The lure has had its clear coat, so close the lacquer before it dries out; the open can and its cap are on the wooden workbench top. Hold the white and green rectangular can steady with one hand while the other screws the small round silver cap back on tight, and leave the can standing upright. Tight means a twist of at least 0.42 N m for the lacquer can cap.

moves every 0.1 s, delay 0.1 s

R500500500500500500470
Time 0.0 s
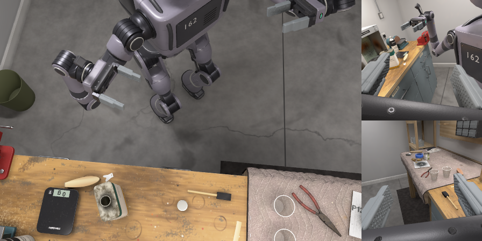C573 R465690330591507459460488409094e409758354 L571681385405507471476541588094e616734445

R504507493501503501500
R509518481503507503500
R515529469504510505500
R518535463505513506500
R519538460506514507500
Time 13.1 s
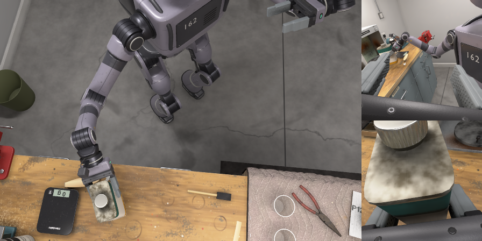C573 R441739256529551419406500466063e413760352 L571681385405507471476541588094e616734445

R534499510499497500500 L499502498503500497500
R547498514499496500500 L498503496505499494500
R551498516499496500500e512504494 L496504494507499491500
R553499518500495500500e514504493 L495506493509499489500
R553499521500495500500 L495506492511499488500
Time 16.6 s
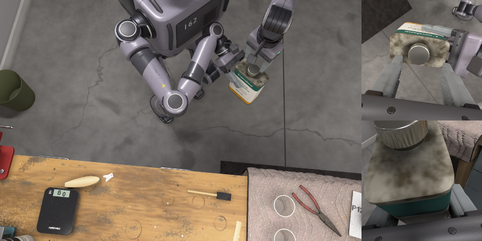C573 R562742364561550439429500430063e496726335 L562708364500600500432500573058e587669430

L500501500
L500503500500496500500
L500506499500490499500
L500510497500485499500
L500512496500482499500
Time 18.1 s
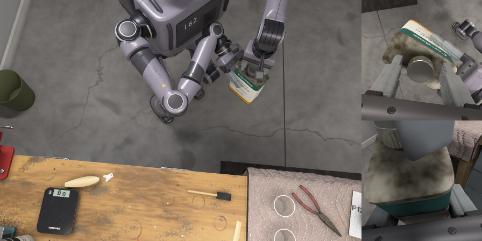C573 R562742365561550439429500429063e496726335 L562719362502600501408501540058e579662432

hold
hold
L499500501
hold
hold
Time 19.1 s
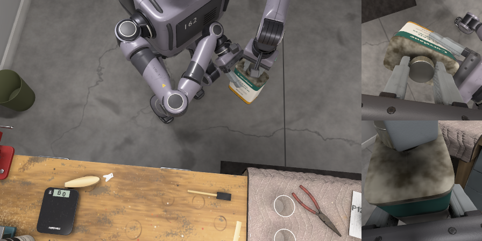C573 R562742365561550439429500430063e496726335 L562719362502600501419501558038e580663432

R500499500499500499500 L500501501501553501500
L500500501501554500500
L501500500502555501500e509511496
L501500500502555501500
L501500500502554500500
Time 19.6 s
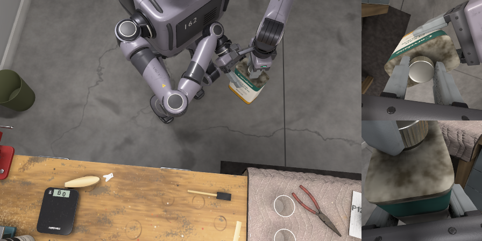C573 R562742364561551439429500430064e496726335 L562720362502600500500500600038e586668430

L500500500501554500500e506510496
L501500500501554500500
L501500500501554499500
L501500500501554499500e504509495
L500500499501554499500
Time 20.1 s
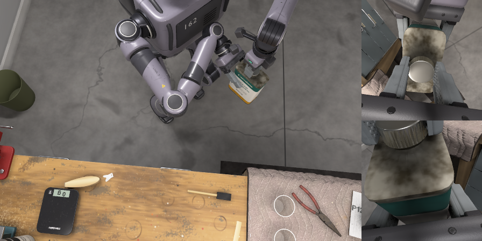C573 R562741364561550439428502430063e496727335 L562720362501600500577499564038e590674428

R499500502497499501500 L500500499501554499500
L500500499501555499500e501508494
R500500502 L500500499501555499500
L499499499500554499500
L499500499500554499500e500506496
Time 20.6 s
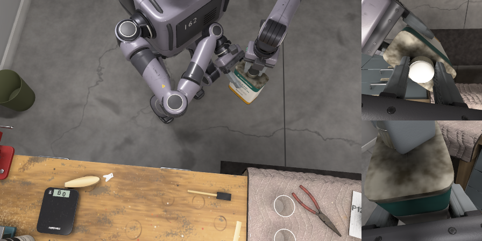C573 R561741364561549438428502430063e495727335 L563720363500600501593500462038e593679426

L499500499500554499500
L498500499500555499500
L498500499500555500500e501506496
L498500499501555500500
L497500500501555500500e498498500
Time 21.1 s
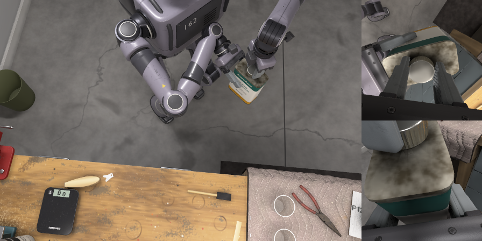C573 R561741364561549438428502430063e496727335 L563720362501600501521501402038e594683424

L497500500501555500500
L497500500501555500500e499501499
L498500500501555500500e499498499
L498500501501554500500e499496501
L498500501501555500500
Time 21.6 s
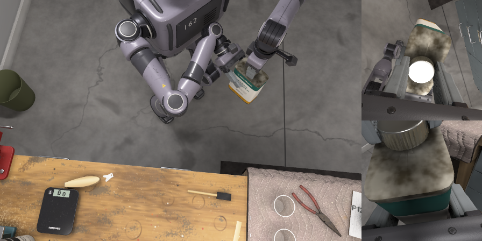C573 R561741365562549438429501430063e496727335 L563720362501600500430501428038e594684424

L498500501502554499500e499504498
L499500501502548499500
L499500501502540499500
L500500501501530499500
L500500501501522499500
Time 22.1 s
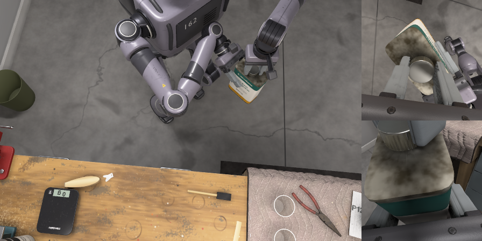C573 R562741365562549438429501430063e496726335 L562720362501600500400500508038e594686423

L500500502501516499500
L500500502501512498500
hold
hold
hold
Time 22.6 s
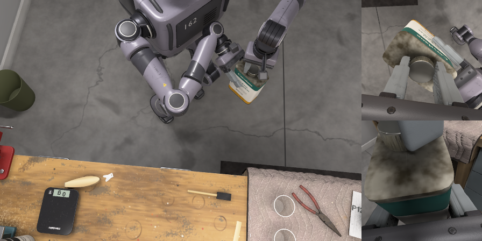C573 R562741365560548437428500431063e497726336 L562720362501600500405500531038e594687423

L500500500500500500500
hold
hold
hold
L500500500500500500500
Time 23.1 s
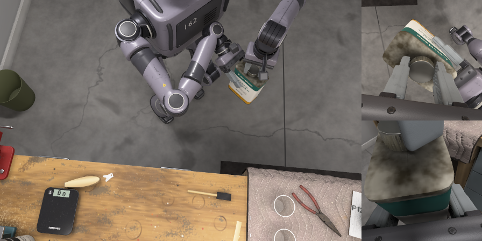C573 R562742364561549437428500430063e496726335 L562721362500600501405500530038e594687423

hold
hold
hold
hold
L500500500500501500518
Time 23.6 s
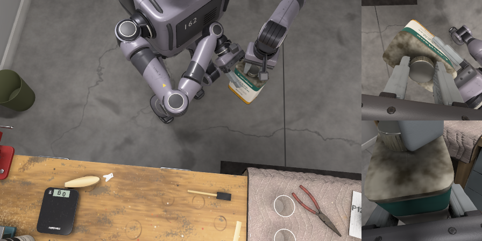C573 R562742364561549438429500430063e496726335 L562721362500600501405499530038e594687422

hold
R500499500501499500500
hold
hold
hold
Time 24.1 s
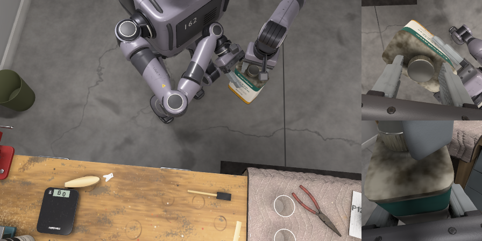C573 R562742364561550439429500429063e496726335 L562721362500600501405499530056e594687422

L500483502500496498500
R499499498 L501467504500489498538e489478504
R493498488500501500500e489489491 L505461513500484499500e494470514
R486498476500502500500e475477482 L513465524500482500500e504471524
R479498462499503500500e460470476 L521472536500483500500e516475536
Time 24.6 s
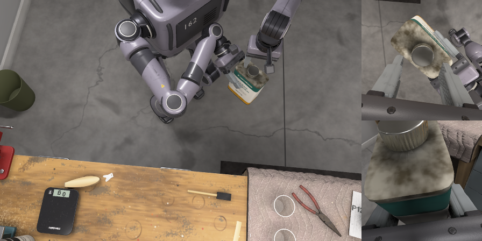C573 R561742363561550439429500430063e494725333 L563710364502600501402501518056e592680425

R474498455499504500500e450478476 L524479543500486500500e522480543
R471497452500505500500e444490480 L522485540500489500500e522488539
R470497452500504500500e441497484 L518490532500492500500e515491531
R469497453500504500500e441499490 L510495517501496500500e507494518
R468498453499505500500e441499494
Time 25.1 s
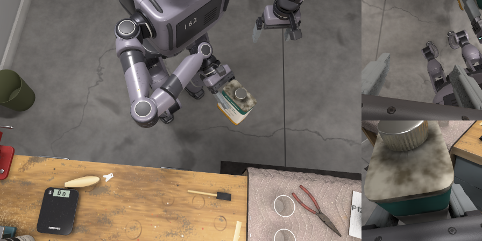C573 R548741340557550435425500434063e468716322 L574700383501600501400501494094e601671444

R468498454499505500500e442498499
R468498453500504500500
R467496454500504500500 L500500501
R465497455499505500500
R465498457499505500500
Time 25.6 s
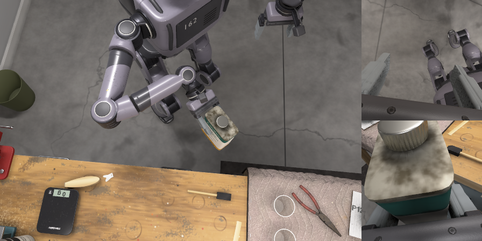C573 R531740316552550431420500440063e437716323 L575699384501600501400501493094e601670445

R464499458500504500500
R462498458500504499500
R461497459499504499500
R459498461499505500500
R458498463500505500500
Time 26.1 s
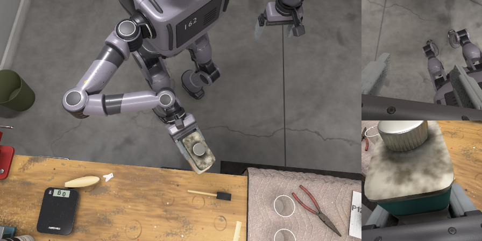C573 R512739293547550427416500446063e414716333 L575699384501600501400501493094e601670445

R456498465500505500500
R455498467500504500500
R453499470499505500500
R451499473499505500500
R449499477500505500500
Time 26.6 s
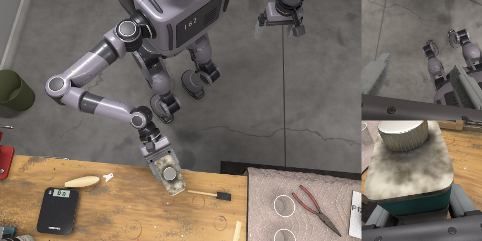C573 R489739275541550423412500453063e400715344 L575699384501600501400501493094e601670445

R448499480500504500500e480499524
R447499481500504500500e482501523
R447499481500505500500
R447499481499505500500
R448501482499505500500
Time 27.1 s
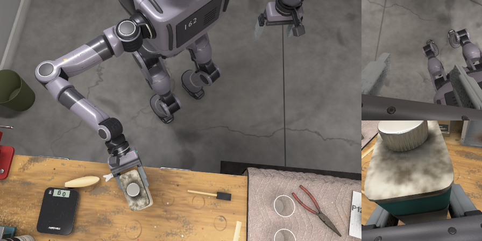C573 R462739263534550421408500461063e391714357 L575699384501600501400501493094e601670445

R454507484500504500500
R464515488500503500500
R480522493
R493524498
R500520500
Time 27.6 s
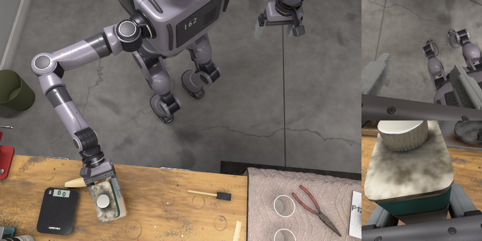C573 R442743256530550418406500466063e387713362 L575699384501600501400501493094e601670445

R500512501
R500505501
hold
hold
hold
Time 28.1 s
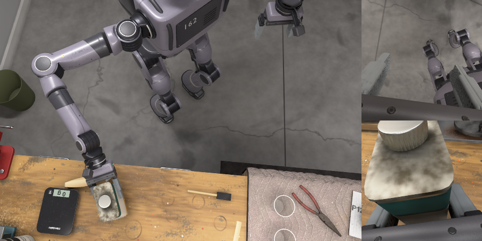C573 R441751256529549418406500466063e388713362 L575699384501600501400501493094e601670445

R500501500501500501531
hold
R500501500
hold
hold
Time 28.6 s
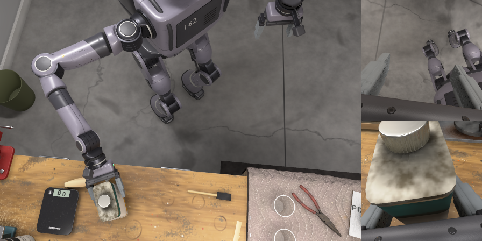C573 R441751256529550418406500466094e388713362 L575699384501600501400501493094e601670445

hold
R499496505
R495489514501500500500e494502512
R491480524502500500500
R489474531503500501500
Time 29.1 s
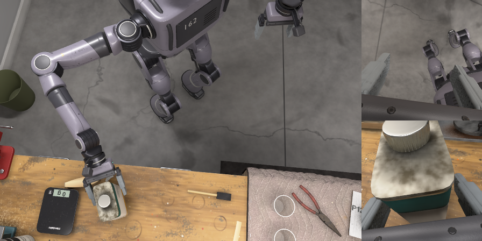C573 R441750257529551419406500466094e387713364 L575699384501600502400501493094e601670445

R488472535504500502500
R488471536504500501500
R489474532504500501500
R491480526503499501500
R495488516
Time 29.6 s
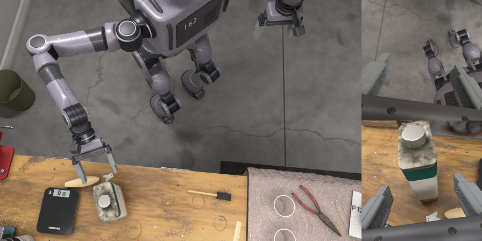C573 R434735276527556422406500467094e381711380 L575699384501600502400501493094e601670445

R498494507501500500500
hold
R500500500
hold
hold
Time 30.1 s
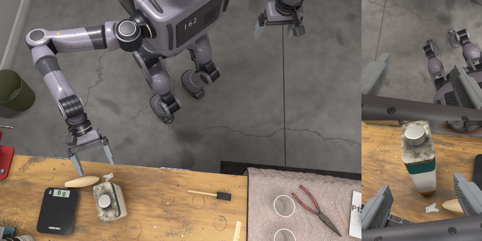C573 R433732280527558423406500466094e381710383 L575699384501600502400501493094e601670445

hold
hold
hold
hold
hold
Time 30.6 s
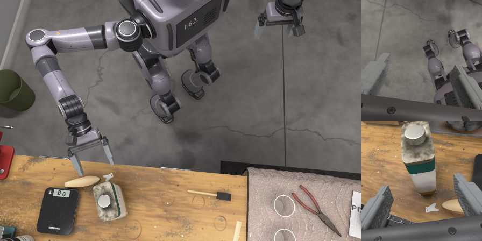C573 R433732280527558423406500466094e381710383 L575699384501600501400501493094e601670445

hold
hold
hold
hold
hold
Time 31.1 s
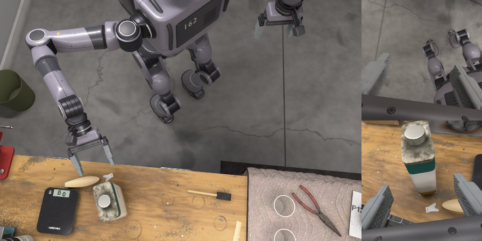C573 R433732280527558423406500466094e381710383 L575699384501600501400501493094e601670445

done
